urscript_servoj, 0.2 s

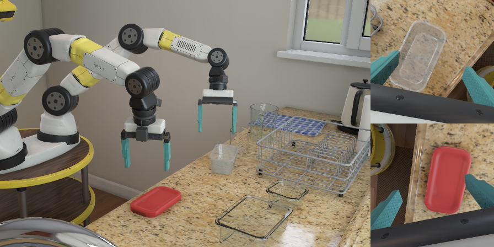R joints -14 41 -12 68 7 74 70, 698 -70 120, -3 13 -99, 92 39 2, 110. L joints 28 40 17 64 5 68 -79, 733 303 137, 22 -36 -91, -87 -50 -2, 110. Camera 1434 -1044 649, -50 81 -31, 84 54 3
servoj([-0.2494, 0.7180, -0.2146, 1.1785, 0.1199, 1.2914, 1.2222]) # right
rq_move(0) # right
servoj([0.4932, 0.6950, 0.3015, 1.1132, 0.0833, 1.1904, -1.3752]) # left
rq_move(0) # left

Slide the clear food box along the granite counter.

servoj([-0.2420, 0.7631, -0.2370, 1.1636, 0.1664, 1.2489, 1.3426]) # right
servoj([0.5103, 0.7928, 0.3538, 1.0191, 0.0911, 1.2037, -1.5203]) # left
